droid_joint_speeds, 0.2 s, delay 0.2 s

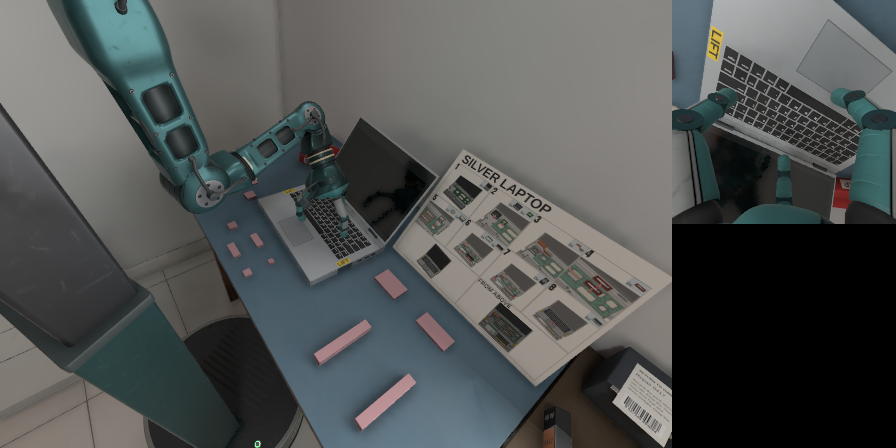R joints 13 0 103 -44 -105 -84, 355 -148 869, 8 -9 -99, 48 88 -4, 119, tips 0 -68 153, 59 34 153, -59 34 152. Torso joints 777. Base. Camera -140 -401 1419, 63 29 -72, 49 -87 8

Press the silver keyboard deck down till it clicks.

[-0.18, -0.46, 0.86, -0.17, 0.30, 0.39, 0.00, 0.000, -0.013, 0.000, 0.009, 0.006, 0.000, -0.012, 0.006, 0.000, 0.000, 0.000, 0.000, 0.00]
